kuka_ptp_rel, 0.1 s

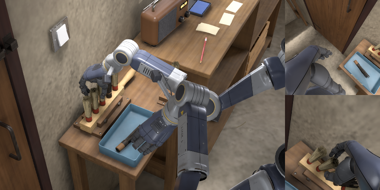R joints -21 68 43 50 -35 -68 -7, 726 -164 151, 2 1 -100, 100 -9 2, 42, tips 15 19 124, 24 76 125, 6 75 125, -10 40 62, -21 39 56. L joints 34 97 -71 110 75 -96 136, 472 62 286, 15 -56 -81, -61 -70 37, 96, tips 15 12 123, 21 -106 124, 4 -106 125, -13 -107 122, -28 -104 102. Torso joints 545. Camera 291 884 1264, 17 -69 -71, -97 -24 0

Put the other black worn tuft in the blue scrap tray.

R: PTP_REL {A1 -0.03, A2 0.51, A3 -0.21, A4 1.38, A5 0.13, A6 -1.22, A7 -0.47}
R: GRIP(43.3)
